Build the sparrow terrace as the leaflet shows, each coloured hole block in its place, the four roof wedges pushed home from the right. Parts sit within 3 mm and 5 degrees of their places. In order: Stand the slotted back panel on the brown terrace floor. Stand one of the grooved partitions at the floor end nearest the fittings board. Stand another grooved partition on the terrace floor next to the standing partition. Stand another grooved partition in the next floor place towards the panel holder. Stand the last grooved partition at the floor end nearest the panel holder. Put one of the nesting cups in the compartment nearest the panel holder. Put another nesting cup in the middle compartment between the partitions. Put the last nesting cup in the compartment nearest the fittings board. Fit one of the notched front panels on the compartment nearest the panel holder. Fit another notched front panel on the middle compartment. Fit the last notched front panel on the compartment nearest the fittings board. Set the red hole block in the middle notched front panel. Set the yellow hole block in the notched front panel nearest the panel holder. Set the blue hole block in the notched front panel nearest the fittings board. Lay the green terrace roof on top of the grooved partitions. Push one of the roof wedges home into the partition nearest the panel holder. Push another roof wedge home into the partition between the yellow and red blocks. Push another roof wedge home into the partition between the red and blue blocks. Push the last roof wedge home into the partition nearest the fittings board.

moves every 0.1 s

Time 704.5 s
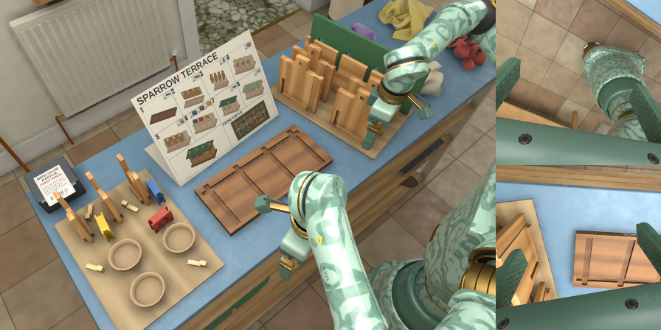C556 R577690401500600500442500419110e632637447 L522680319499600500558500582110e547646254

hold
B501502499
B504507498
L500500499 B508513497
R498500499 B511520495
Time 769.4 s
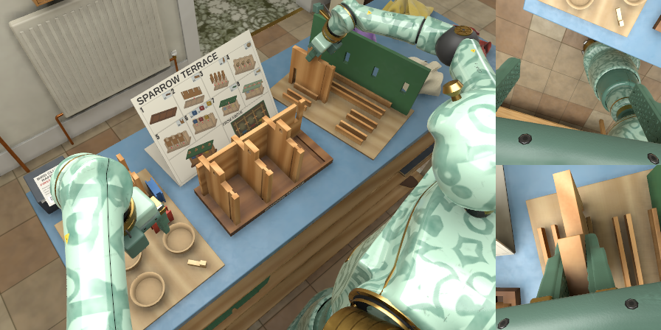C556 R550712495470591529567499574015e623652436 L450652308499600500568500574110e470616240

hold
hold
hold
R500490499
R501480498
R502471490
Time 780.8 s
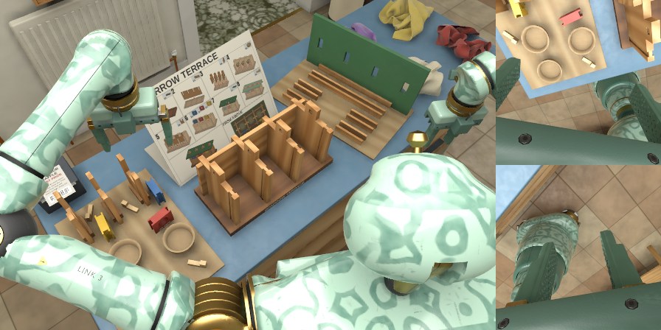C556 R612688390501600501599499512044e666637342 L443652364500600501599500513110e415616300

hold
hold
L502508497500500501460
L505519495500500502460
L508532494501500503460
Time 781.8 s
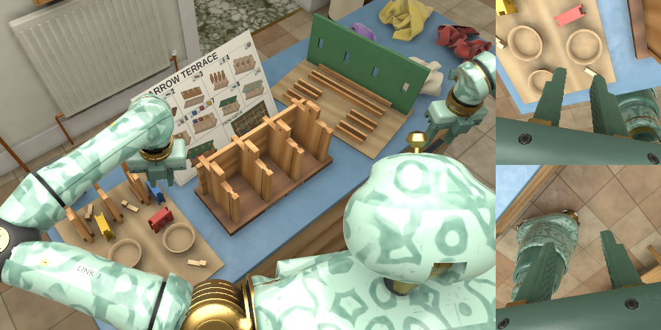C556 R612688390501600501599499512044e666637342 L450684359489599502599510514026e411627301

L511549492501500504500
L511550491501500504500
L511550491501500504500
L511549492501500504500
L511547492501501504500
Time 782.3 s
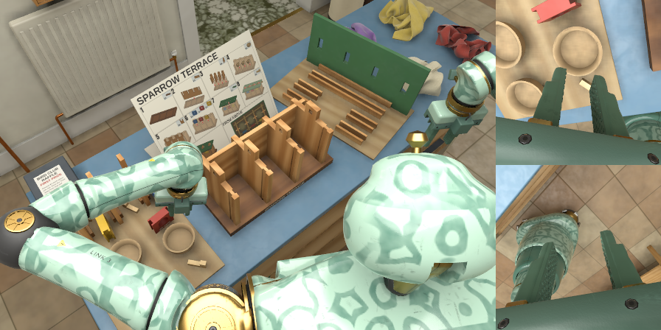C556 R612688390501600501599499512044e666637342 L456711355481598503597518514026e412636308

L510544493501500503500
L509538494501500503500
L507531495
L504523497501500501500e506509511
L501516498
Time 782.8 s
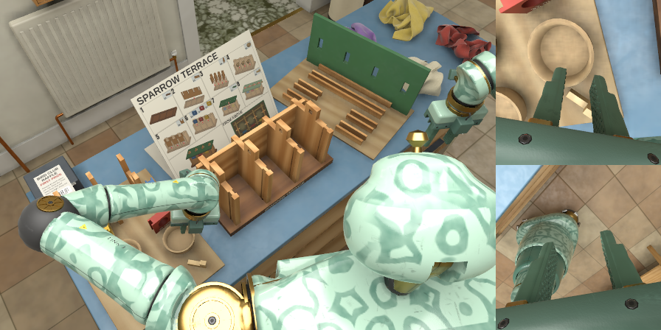C556 R612688390501600501599499512044e666637342 L459729353477597504596522514026e416643317

L500508499
hold
hold
hold
hold
L500508500
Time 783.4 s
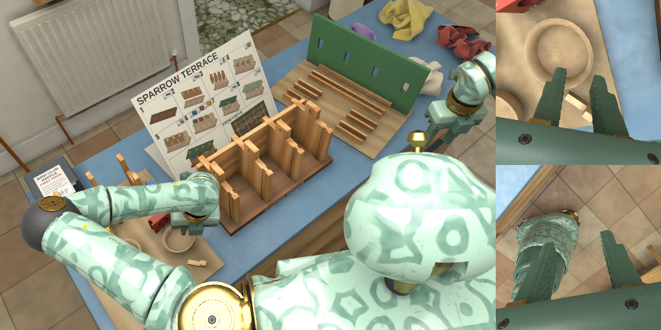C556 R612688390501600500599499512044e666637342 L459730353477597505597522514026e416644317

L500516501500500501500
L501521501e503515506
L501521501e502518503
L500517501e501515501
L500511500
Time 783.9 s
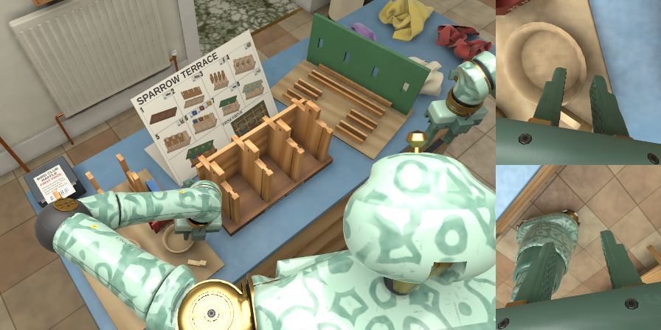C556 R612688390501600501599499512044e666637342 L459741353476597504596523514026e417651320

L500505500
L500501500
hold
L500500500500500500474
hold
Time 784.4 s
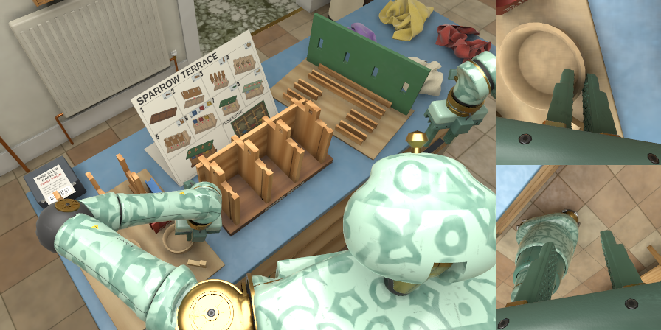C556 R612688390501600501599499512044e666638342 L459742353476597504596523514007e418652320

hold
hold
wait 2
L500489499
L500478499
L500466499
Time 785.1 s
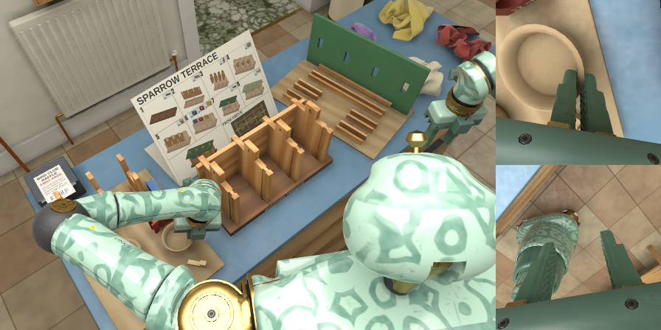C556 R612688390501600500599499512044e666638342 L459737353476597505596523514006e417650319

L500458500
L501451501
L503448502499501500500
L508448505499503501500
L514449509500506501500
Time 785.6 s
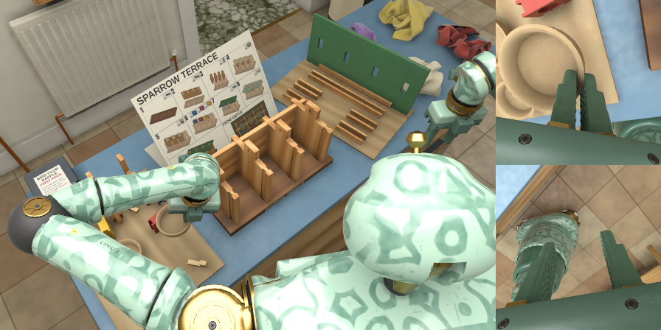C556 R612688390501600500599499512044e666638342 L461712354477597505597523512006e415637315

L522453515500509500500
L528458519499511500500
L533464522499513500500
L536468525500514500500
L538469526501515500500
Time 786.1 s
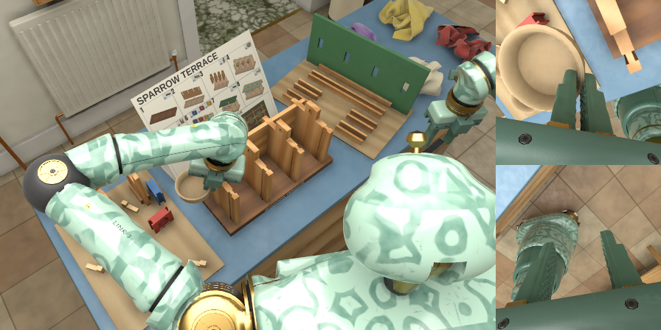C556 R612688390501600500599499512044e666638342 L476690365478597509597523491006e426623326

L538470526501515500500
L539472526500515500500
L541476527500516499500
L543482529501516499500
L544488530501516500500
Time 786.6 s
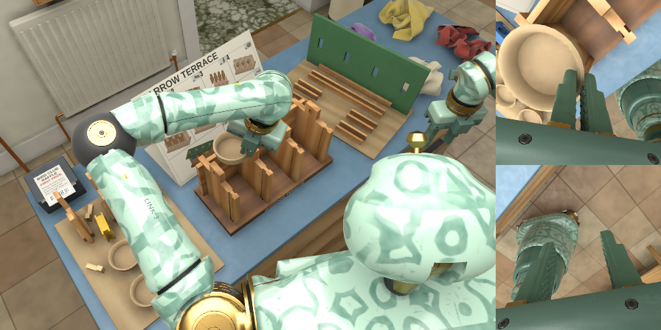C556 R612688390501600501599499512044e666638342 L499676379481597515590523464006e444616339

L544494530501516500500
L545499530501516499500
L544505530501516499500
L544510530501515500500
L544513530501515500500
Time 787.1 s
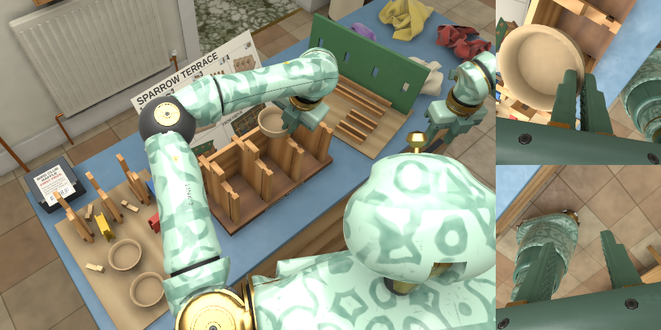C556 R612688390501600501599499512044e666638342 L523677395486597519576523439006e466621351

L543515529501515499500
L538520526501513499500
L531526522501511500500
L520530514501507500500
L510530507
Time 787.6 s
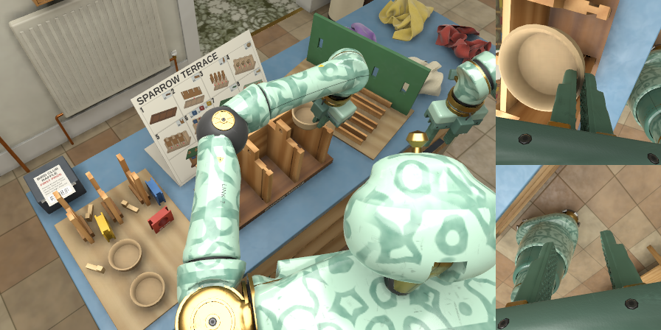C556 R612688390501600501599499512044e666638342 L542688407491597521561522424006e486635356

L502525503501501499500
L499518501
L499509500501500500500
hold
L499499499
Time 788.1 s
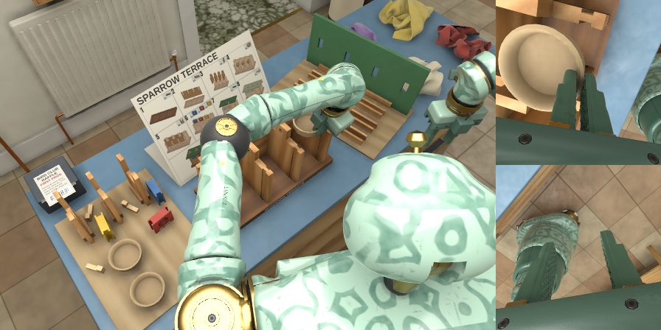C556 R612688390501600500599499512044e666638342 L543696408492597522560523423006e486640357

L499499499
L499501500
L498508501
L496516503
L494524505
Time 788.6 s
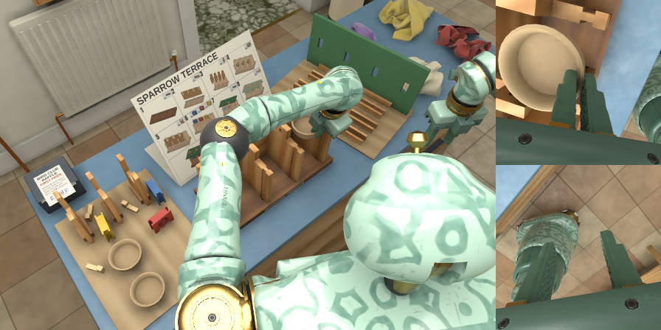C556 R612688390501600500599499512044e666638342 L542700408492597522560523424006e486642357

L493529507
L493532508
L493532508
L494532506
L495531505
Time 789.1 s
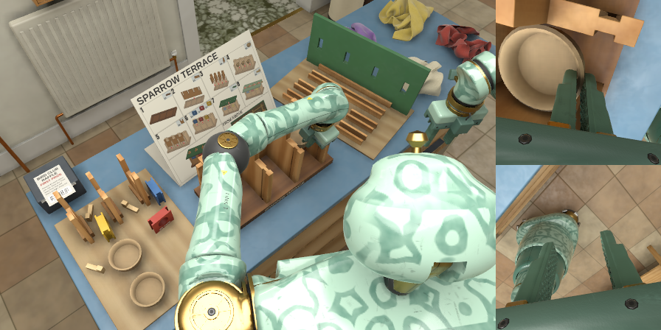C556 R612688390501600501599499512044e666638342 L538717413492597522560523423006e486653357

L497530504
L498529503
L498527501
L499524500
L499518500
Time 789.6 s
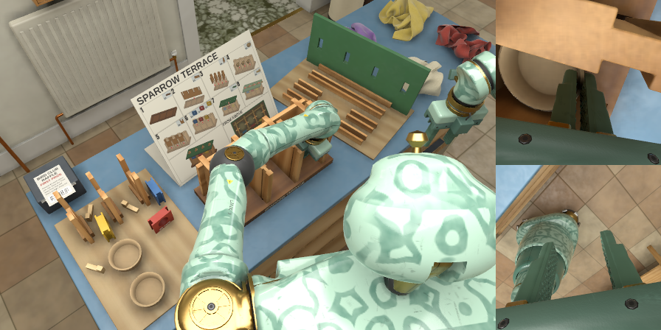C556 R612688390501600501599499512044e666638342 L537733414492597522560523423006e489663355

L499512500
L499506500
L500502500
hold
hold
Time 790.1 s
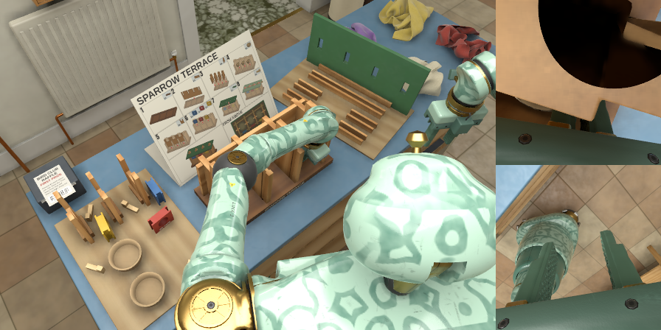C556 R612688390501600500599499512044e666638342 L537736414492597522560523423006e490665355

hold
hold
L500498499
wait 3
L500500500
L500502500
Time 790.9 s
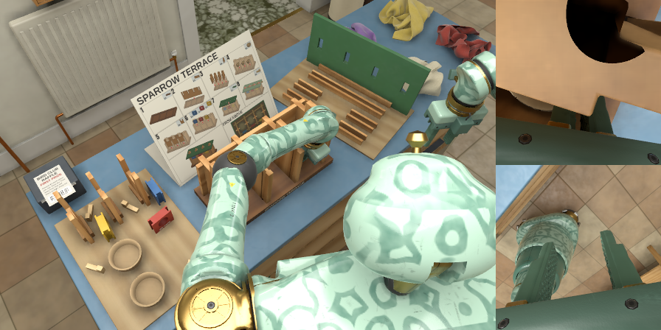C556 R612688390501600500599499512044e666638342 L537736414492597522560523424006e490665355

L500503500
L500502500500500500514
L500501500
hold
hold
L500498499
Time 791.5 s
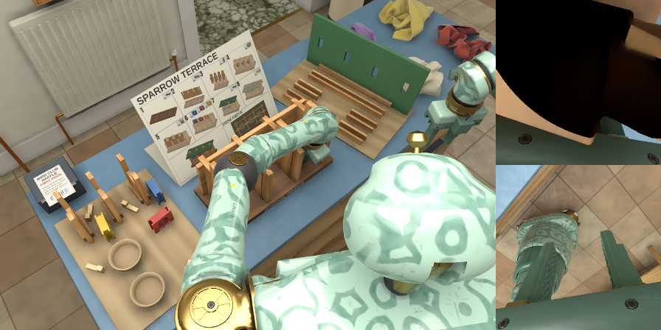C556 R612688390501600500599499512044e666638342 L537737415492597522560523424020e490666355

L501491498
L502482497
L504474494
L505468492
L508462490
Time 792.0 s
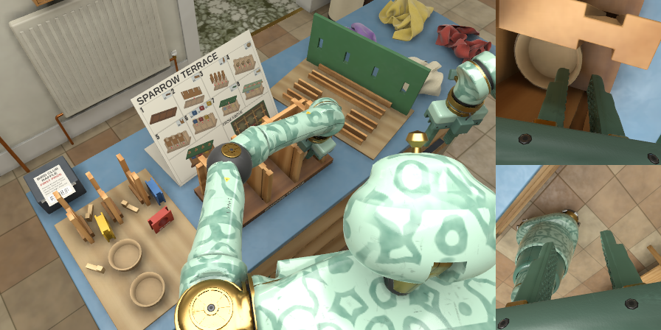C556 R612688390501600500599499512044e666638342 L539725412492597523560523424020e487660356

L510459488
L510460487
L509463488
L507469490e501477501
L506475492
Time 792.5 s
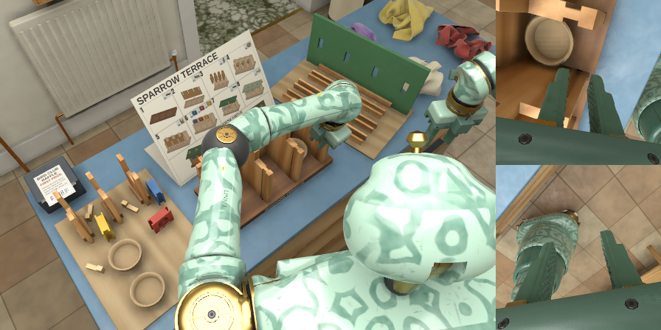C556 R612688390501600500599499512044e666638342 L544706406492597523560523424020e486647357

L505482494
L503488496
L501494498
L500498499
hold
hold
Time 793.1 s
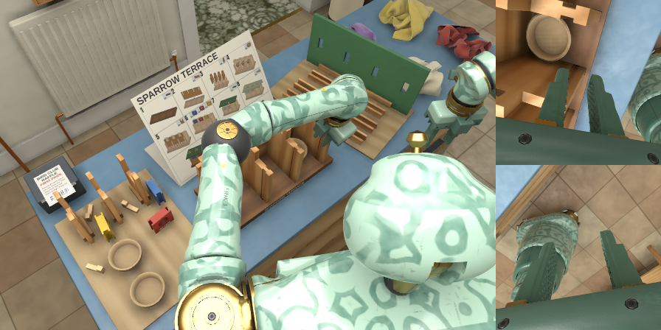C556 R612688390501600500599499512044e666638342 L545701405492597522560523423020e486643357

L493498491499502500506
L485497481498505499500
L476498472497508498500
L470499465496509498500
L467500461495510498500
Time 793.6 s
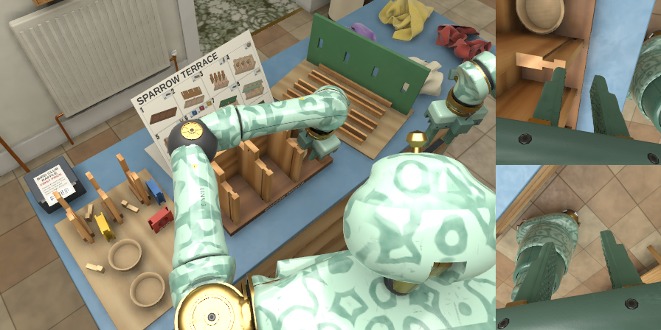C556 R612688390501600500599499512044e666638342 L534701392497598519551518416026e471642356

L466500459495511498500
L465500458494512498500
L464500457494512498500
L464500458494512498500
L464501459495512499500
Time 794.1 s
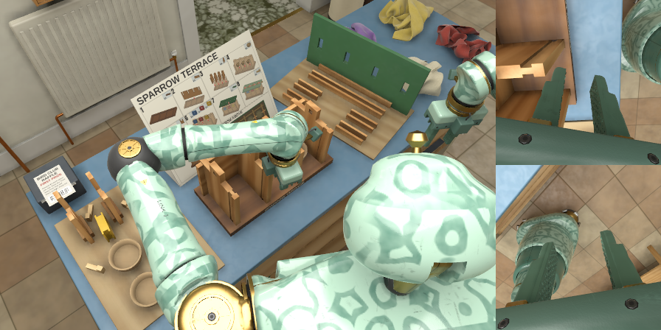C556 R612688390501600500599499512044e666638342 L515701370504599510532509406026e445643347

L462504460494512499500
L460506462494512499500
L459508464494512499500
L457510466494512500500
L456512469494512500500
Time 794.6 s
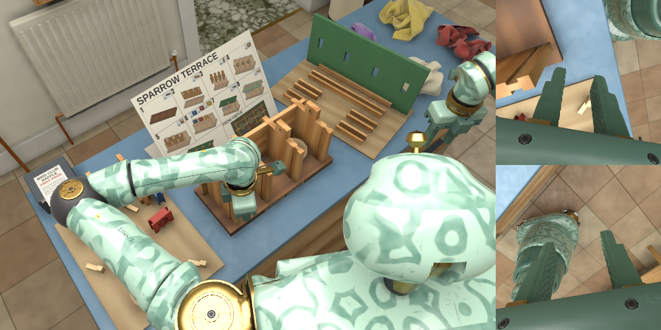C556 R612688390501600500599499512044e666638342 L493705352506600500510499401026e423647329

L455514472494512500500
L454517475494512500500
L453518477494512501500
L453519478495511501500
L453519479495511501500
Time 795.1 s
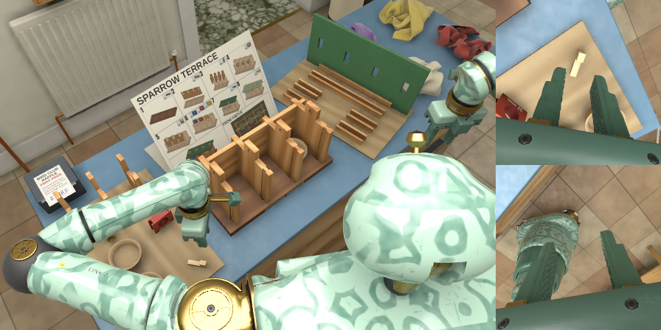C556 R612688390501600500599499512044e666638342 L468715340505599489489489401026e410652303

L453519479495512501500
L454518479495512501500
L455517480495511501500
L458517481495510501500
L464515484496509501500
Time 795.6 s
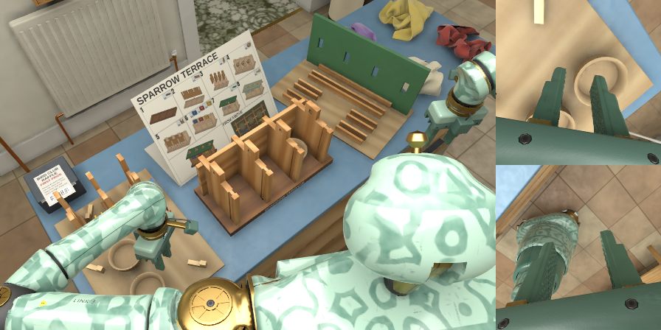C556 R612688390501600501599499512044e666638342 L444725329500598479469480407026e406651283

L471513487497507501500
L482513492498505501500
L491512496
L498508499
L500502500
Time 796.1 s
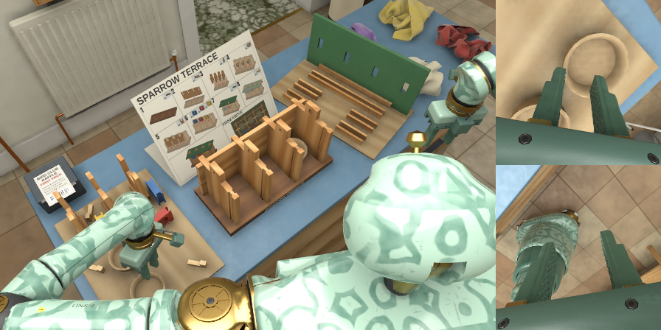C556 R612688390501600500599499512044e666638342 L437730326498597476464477410026e406651279

hold
hold
L500508500
L501517501
L501521501
L501521501
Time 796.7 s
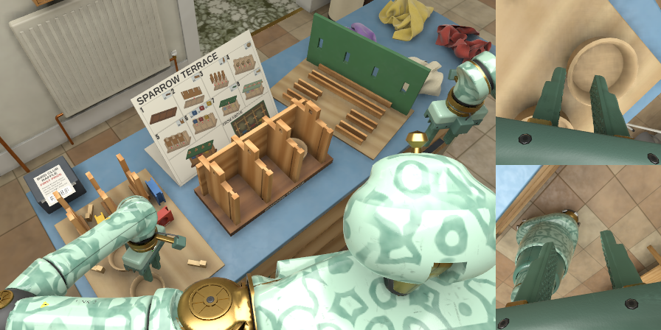C556 R612688390501600501599499512044e666637342 L437736327498597476464477410026e406653282

L501517500
L500512500
L500506500
hold
hold
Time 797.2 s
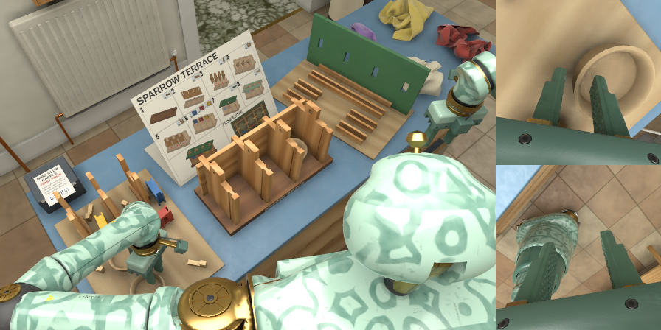C556 R612688390501600501599499512044e666637342 L437742327498597477464478410026e406655284

L500499499500500500474
hold
hold
hold
hold
hold
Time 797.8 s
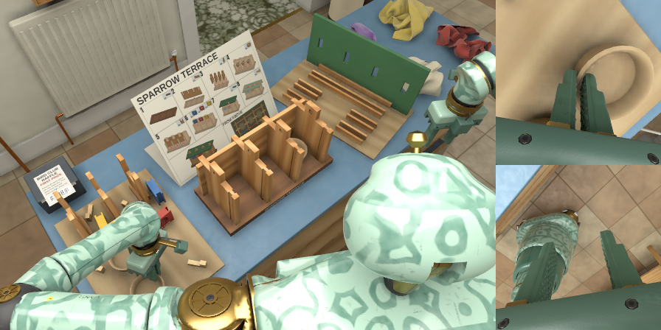C556 R612688390501600500599499512044e666637342 L437742327498597477464478410007e406655284

L501490500500501500500
L503480501500503500500
L509474507500508500500
L516472512499514500500
L519471516499517500500
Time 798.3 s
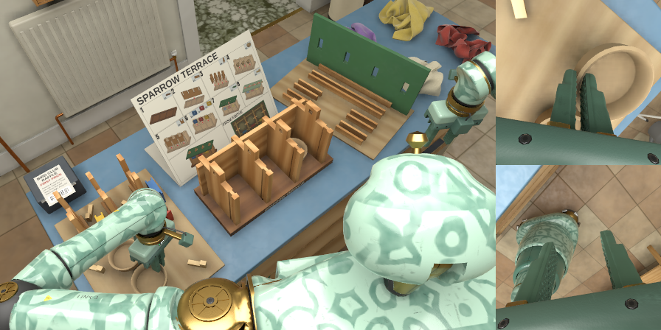C556 R612688390501600501599499512044e666637342 L442730330494597477450477416007e406653285

L520472517500518500500
L521472516500518500500
L521472516500518500500
L521472516500518500500e506493529
L521472517500519500500
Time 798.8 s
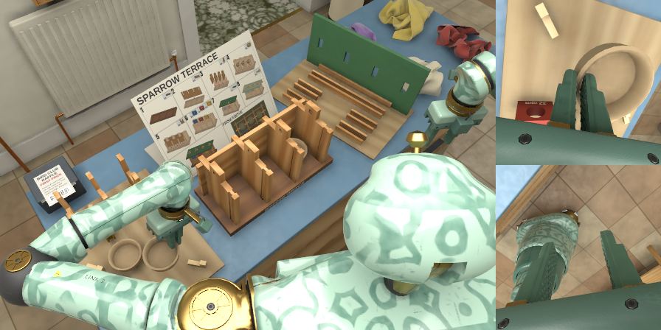C556 R612688390501600501599499512044e666637342 L453715339487597481425477438007e408652299

L521472517500519500500
L521472516500518500500
L521472516499518500500
L522473517499518500500
L522474518500518500500
